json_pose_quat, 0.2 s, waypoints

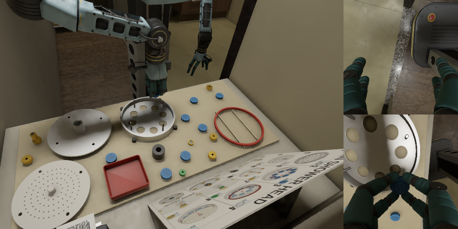R 283 -216 885, 1 1 -100, -96 26 -1, 4, tips 20 -10 130, 19 10 130, -19 8 130, -19 -11 130. L -1 309 640, 0 0 -100, 0 -100 0, 112, tips 19 66 131, 19 -66 131, -19 -66 131, -19 66 131. Base. Camera 743 -527 1358, -52 45 -73, 59 80 8
{"right": {"position": [0.283, -0.216, 0.885], "rotation": [0.008, -0.606, 0.795, -0.001], "gripper": 0.004, "thumb": [0.020, -0.010, 0.130], "index": [0.019, 0.010, 0.130], "middle": [-0.019, 0.008, 0.130], "ring": [-0.019, -0.011, 0.130]}, "left": {"position": [-0.001, 0.309, 0.640], "rotation": [0.000, 1.000, 0.000, -0.001], "gripper": 0.112, "thumb": [0.019, 0.066, 0.131], "index": [0.019, -0.066, 0.131], "middle": [-0.019, -0.066, 0.131], "ring": [-0.019, 0.066, 0.131]}, "base": [0.000, 0.000, 0.000]}

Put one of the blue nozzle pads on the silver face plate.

{"right": {"position": [0.266, -0.264, 0.883], "rotation": [0.002, -0.598, 0.802, -0.003], "gripper": 0.000, "thumb": [0.018, -0.007, 0.129], "index": [0.019, 0.003, 0.128], "middle": [-0.019, 0.003, 0.128], "ring": [-0.019, -0.003, 0.128]}, "left": {"position": [0.000, 0.310, 0.639]}}
